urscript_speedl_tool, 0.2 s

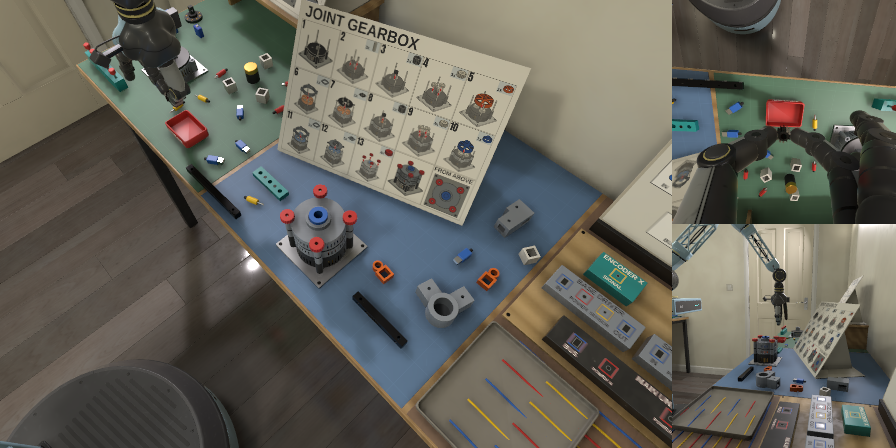R -345 611 681, -7 100 6, -70 -9 71, 16, tips 0 -21 175, 30 95 176, 0 18 177, -30 106 171. Camera 746, -2 86 52, 100 2 0

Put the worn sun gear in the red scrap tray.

speedl(in_tool([-0.030, 0.042, 0.159, 0.00, -0.01, 0.04]), a=5)
rq_move(253)
set_thumb([0.000, 0.000, 0.000])
set_index([0.000, 0.000, 0.000])
set_middle([0.000, 0.000, 0.000])
set_ring([0.000, 0.000, 0.000])
